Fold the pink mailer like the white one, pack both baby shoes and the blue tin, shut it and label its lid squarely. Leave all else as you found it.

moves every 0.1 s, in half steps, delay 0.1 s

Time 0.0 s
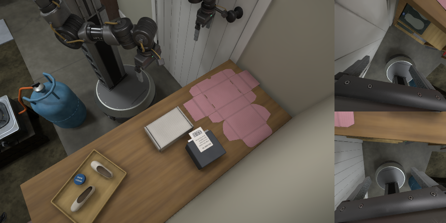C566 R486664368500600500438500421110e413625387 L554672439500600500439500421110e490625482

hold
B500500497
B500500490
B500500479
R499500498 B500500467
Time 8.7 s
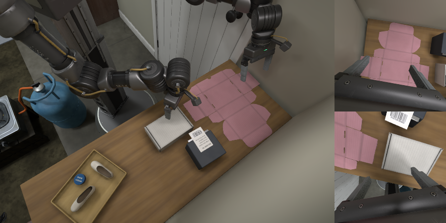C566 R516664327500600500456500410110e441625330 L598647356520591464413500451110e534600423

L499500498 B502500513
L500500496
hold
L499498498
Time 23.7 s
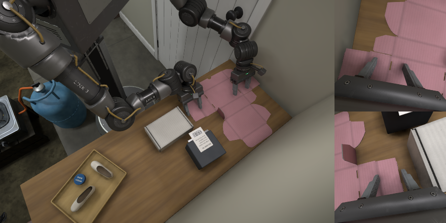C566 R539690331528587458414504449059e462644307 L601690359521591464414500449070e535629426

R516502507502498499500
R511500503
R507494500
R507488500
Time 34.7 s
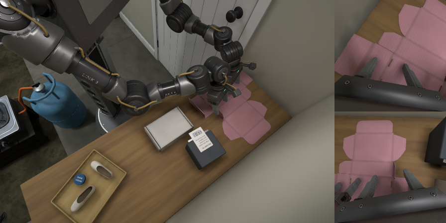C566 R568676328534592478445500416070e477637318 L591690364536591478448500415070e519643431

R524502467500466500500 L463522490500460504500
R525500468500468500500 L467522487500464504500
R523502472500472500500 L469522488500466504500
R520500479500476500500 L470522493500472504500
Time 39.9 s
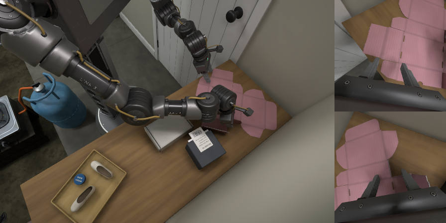C566 R577683318543590494475506403070e479632308 L561683377548586484474496403060e505653455

R482504509490500511500
R495502503496500505500
hold
hold
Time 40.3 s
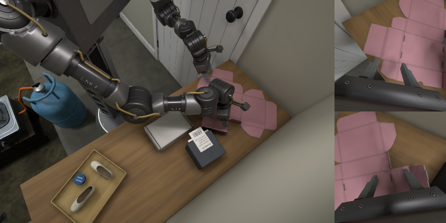C566 R575684320539591490474500403070e480632310 L561683377547587484474496403060e505653455

hold
hold
hold
R498498501
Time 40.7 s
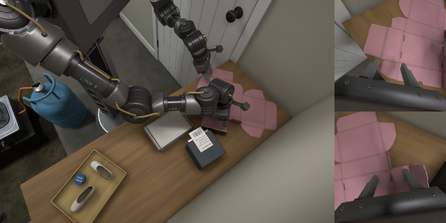C566 R575684320539592490475500403070e480632310 L561683377547587484474496403060e505653455

hold
R497498502
hold
hold
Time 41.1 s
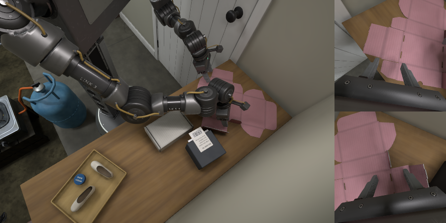C566 R574683320539591490475500403070e479632310 L561683377548587484474496403060e505653455

R497518499 L497514499
R495534499 L496528498500502500500
R493540500500502500500 L496532498
R498532501 L498526497
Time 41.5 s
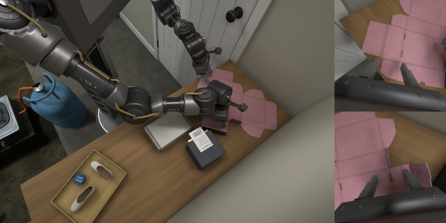C566 R573688320539592490474500403070e479633309 L561687376547587484474496404060e506652456

R500528500 L498522497
R500524500 L498518497
L499514498
R497520499
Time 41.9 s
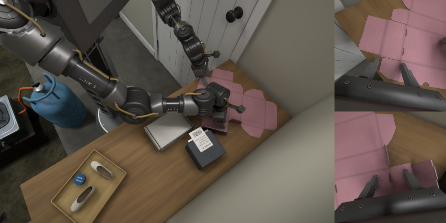C566 R574690320540591489474500404070e479633309 L560690376548586484474496404060e507651457

L503506498
hold
hold
L503504489
L501502483
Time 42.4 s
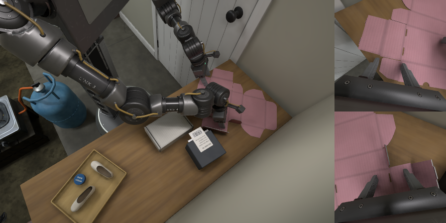C566 R574690320540591489474500404070e479633309 L560690376548586484474497404060e508651457

L501500483
L501498490500500500500
L502494492
L502488492
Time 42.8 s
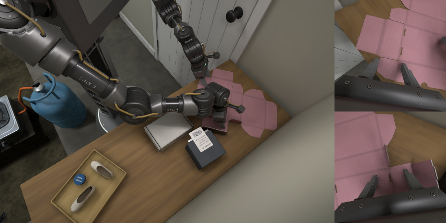C566 R574690320540591489474500404070e478633309 L560690374548587485474497403061e509651455

L501482490
L501476490
L501474486
L501476486
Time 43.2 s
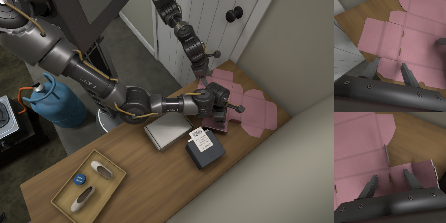C566 R574690320540591489474500404070e478633309 L559686374548587485474497403060e508651454

L504494500494500501500
L508516514490500503500
L508532516490500503500
L505532509490502503500
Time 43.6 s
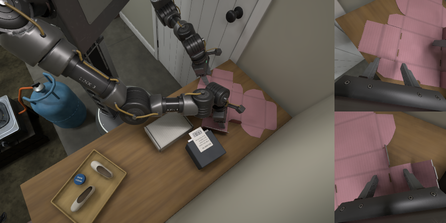C566 R574690320540591489474500404070e479633309 L560686375547587482474493404060e503653455

L501520495494502501500
L497506488496500500500
L498490485494500501500
L500480488489500505500
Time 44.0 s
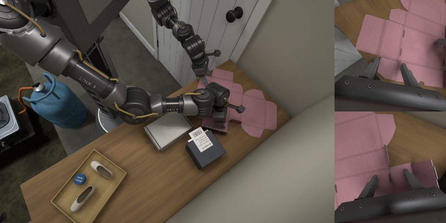C566 R574690320540591489474500403070e478633309 L560689374546586478474489404061e501654455

L498468485484500505500
L498460480481500504500
L493462469
L491470459494500501490
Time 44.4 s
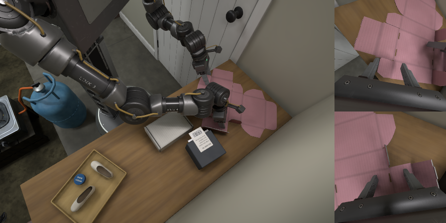C566 R574690320540591489474500403070e479633309 L559682372544585469474479406060e491657448

L491484450498500501500
L490502448498500501480
L490520452
L492532460e539486500
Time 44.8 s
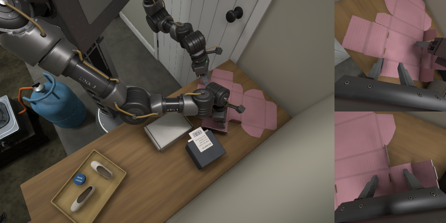C566 R574690320540591489474500403070e478633309 L556680362543584468475477406040e498655445

L493544469501500502500
L500544481503500501500
L525518515511500498500
L558484546520500495514
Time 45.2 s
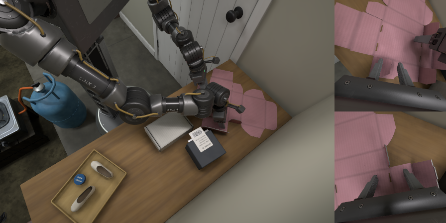C566 R574690320540591489474500403070e478633309 L556687357544585469475479406040e504653446

L589476547522500494500
L610486527520500495515
L618502510515500498500
L621506506509500499500
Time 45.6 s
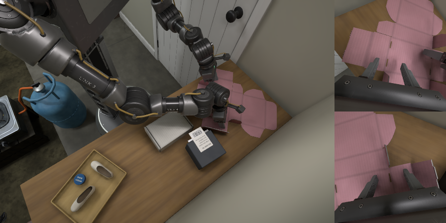C566 R574690320540591489474500403070e478633309 L573684365547586481474493404060e512649441

L620512505504500500500
L613516504
L576528498502500499500
L539536495
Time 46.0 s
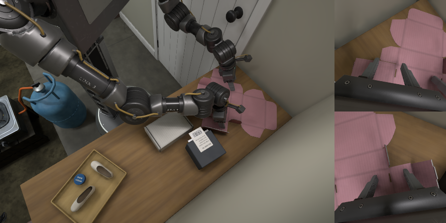C566 R574690320540591489474500403070e478633309 L595686366547587484474496403060e522642434

L513530494
hold
hold
hold
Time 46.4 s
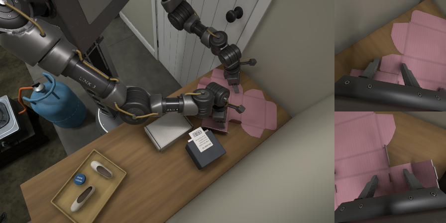C566 R574690320540591489474500403070e479633309 L598690365547587484474497404060e523641434

hold
L500504488
L500504481
L500504481
L501502490
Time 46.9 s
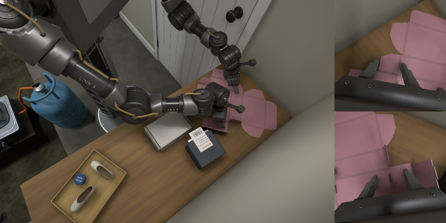C566 R574690320540591489474500404070e479633309 L598690364548587485474497403061e523641432

L501498490
L500492493
L501482490
L500478488497502499500
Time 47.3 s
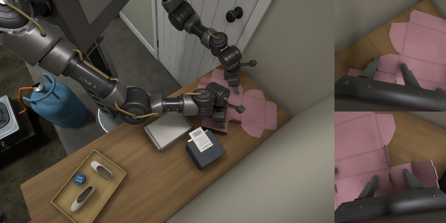C566 R574690320540591489474500404070e478633309 L598689364548587485474497403061e524641432

L498474485
L498478485
L502496499494500501500
L506520513490500503500
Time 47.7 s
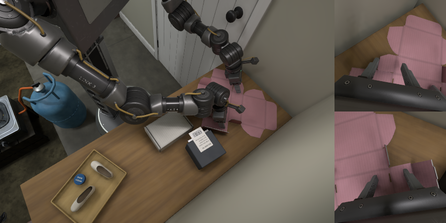C566 R574690320540591489474500404070e479633309 L597684362548586484474497404061e523641432

L508534516489500505500e490510518
L507532508490500503500
L502522496494500501500
L499508487
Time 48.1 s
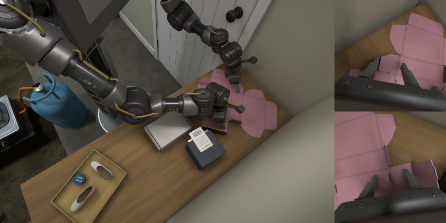C566 R574690320540591489474500404070e478633309 L598689365546586478474490404060e522642434

L498492485494500501500
L500482488489500505500
L498468485483502506500
L496462479481502504500
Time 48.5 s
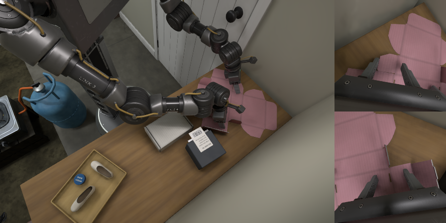C566 R574690320540591489473500404070e478633309 L598687363545586475475485404061e520643433

L494462466488500503500
L492470456494500501490
L490484448
L488502449500500500483
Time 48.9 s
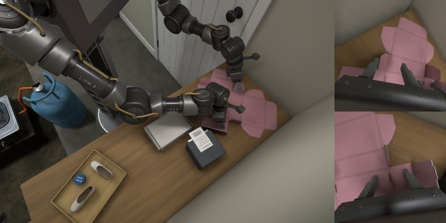C566 R574690320540591489473500404070e479633309 L596680357544584468474477406051e519643428

L490520452
L492532460
L493544469
L494542483
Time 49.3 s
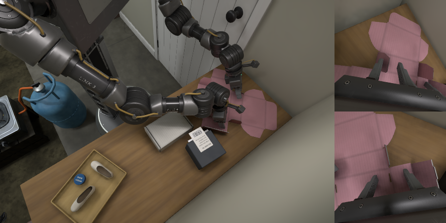C566 R574690320540591489473500404070e479633309 L594684348544584468475478406040e520641424

L491516524511500498500
L486486569520500495509
L473476594525500494500
L459488598523500495515
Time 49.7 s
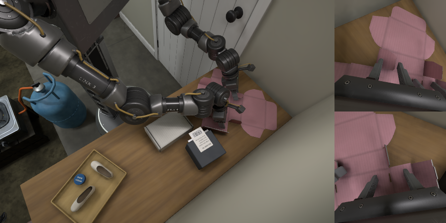C566 R574690320540591489473500404070e479633309 L591685355546585475474486404040e518644431

L467502600515500498500
L482512605508500498505
L495516611
L498520604503500501500
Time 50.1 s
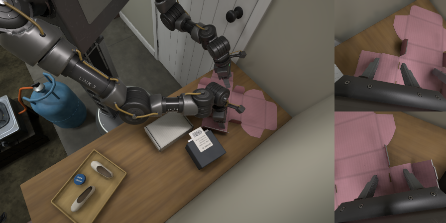C566 R574690320540591489473500404070e479633309 L585685375548586483474495404060e510650446

L499528568
L499538526e501500532
L501530502e512496521
Le508496509
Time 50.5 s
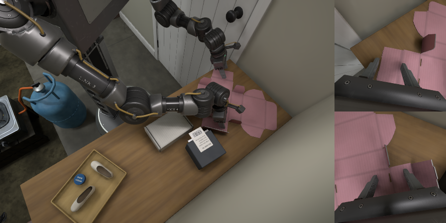C566 R574690320540591489473500404070e479633309 L584690387548586484474496404060e508651453

hold
hold
hold
L501506490
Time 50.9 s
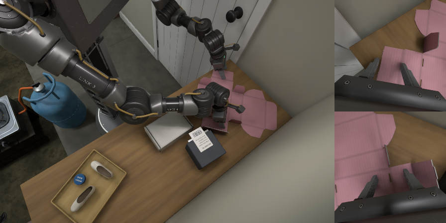C566 R574690320540591489473500404070e479633309 L584690387548586484474496404060e508651453

L500506484
L500504481
L502502487
L502496492
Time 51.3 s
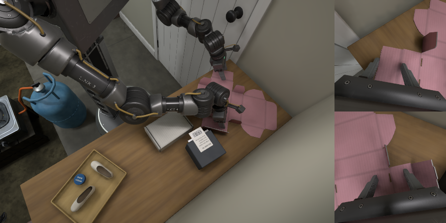C566 R574690320540591489473500404070e479633309 L584690385548587484474497403061e509651452

L502490492
L501480490
L500474488
L498468480
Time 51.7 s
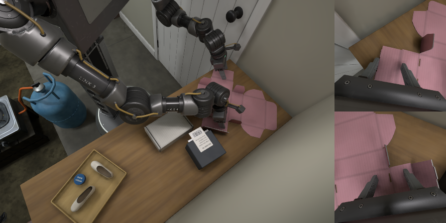C566 R574690320540591489473500404070e478633309 L584687385547587484474497403061e508651451

L499470479
L504494495496502500500
L508524514491502501500
L507540519488502503500
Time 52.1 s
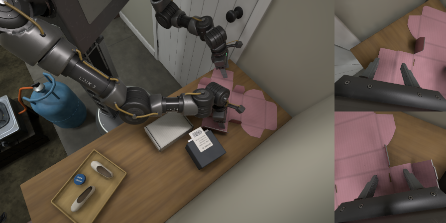C566 R574690320540591489474500404070e479633309 L584685384547586482473495404060e507652449

L506538513489500505500
L502524496
L499508487
L500490484494500501500
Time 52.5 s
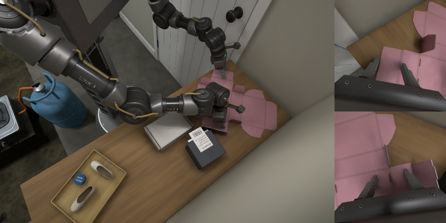C566 R574690320540591489474500404070e479633309 L584690385546586478474490404061e504653449

L500478488488500503500
L499464482481502504500
L496458474481502504500
L491458459
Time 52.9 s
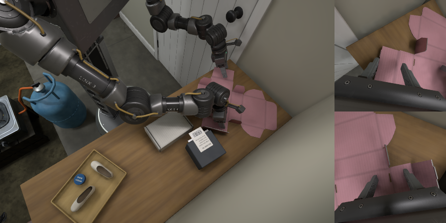C566 R574690320540591489474500404070e479633309 L583683384544585470474480406061e499655441

L490466448494500501489
L488486442
L488508442498500501480
L489526451
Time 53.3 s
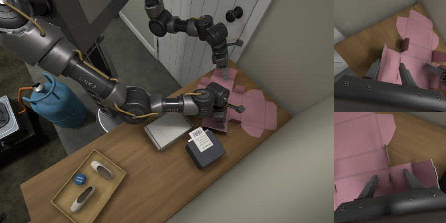C566 R574690320540591489474500404070e479633309 L581680373543584468474478406040e500654437

L490534457
L493536469
L495530484502500499500
L500500519511500495500
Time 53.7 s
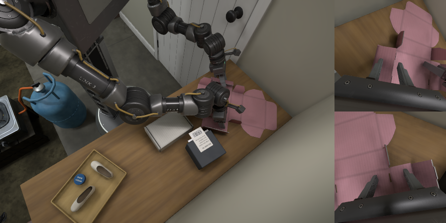C566 R574690320540591489474500404070e479633309 L579685367544584468474478406040e504653440

L498464550520500490492
L479438555521500485500
L452436541517498482476
L426456521511498479500
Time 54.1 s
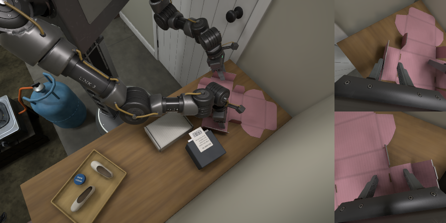C566 R574690320540591489474500404070e479633309 L574676376552583479473493404025e507652450

L411482507505500481475e588448592
L403506502503500482500e605430565
L404514500501500483500
L412530486501500486500
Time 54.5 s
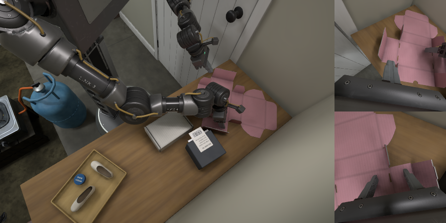C566 R574690320540591489474500404070e478633309 L556674377563575482473499404000e527638464

L424548471498500489500
L450544472
L479524485
L497506495501500502500
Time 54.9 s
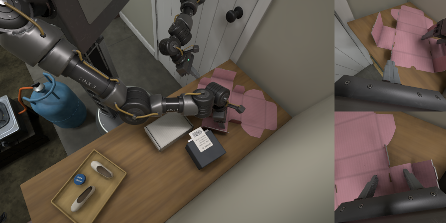C566 R574690320540591489474500404070e479633309 L545681373567572481473500404000e537631454

L502502499
hold
hold
hold
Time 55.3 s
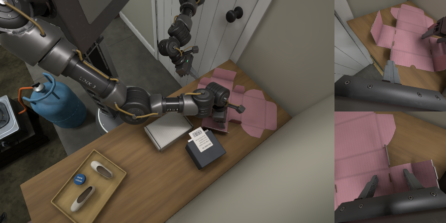C566 R574690320540591489474500404070e479633309 L545681373567572481473500404000e536632454

L506504499
hold
hold
hold
L508522498499500498500
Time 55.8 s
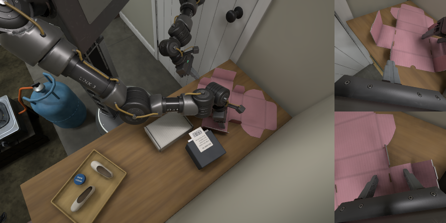C566 R574690320540591489474500404070e479633309 L545681373567572481473500404000e536632454

L515540498
L521534496501500497500
L520514495
R497522499 L517494494
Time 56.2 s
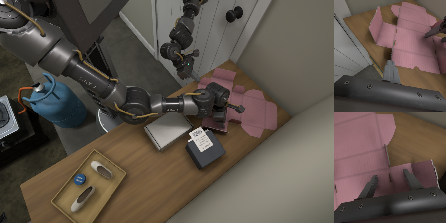C566 R574690320540591489473500404070e479633309 L547686373568570481473500404000e540628451

L520486495
L526476493
L533470489
L543470486500500504500
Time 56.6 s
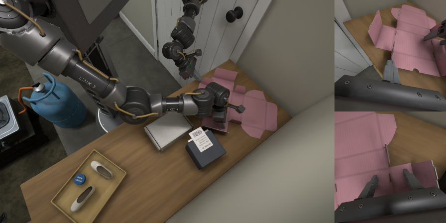C566 R574690320540591489473500404070e479633309 L551682372568571481473500404000e538630453

L547474485502500508500
L557480486502498508500
L564486482501498506500
L568498477501500506500
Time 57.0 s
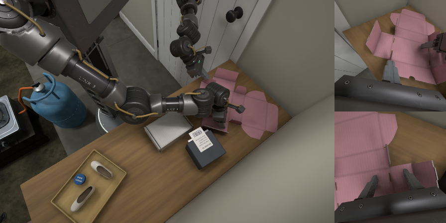C566 R574690320541591489473500404070e479633309 L559676369565574482474500404000e531637454

R497522499501498502500 L565512480502500508500
R499520498498498492500 L546520486
R499520498494498483500
R501520497493500476500
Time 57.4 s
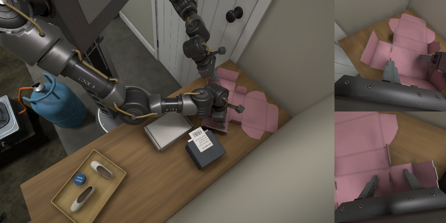C566 R574690320545589488473500404070e475635307 L569675366563576483474499403000e529639451

R501520497494500475500e467514461
R501520497493500474500
R501520497493498476500 L507514500
R501520497496498486500 L521488499503502510500
